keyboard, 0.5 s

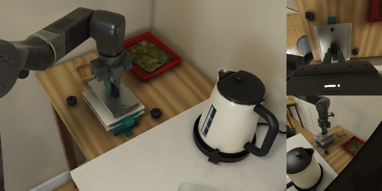R -73 709 687, 0 100 0, 83 0 56, 18. Camera 838, 2 73 68, 100 -3 0

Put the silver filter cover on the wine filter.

> f21 x18
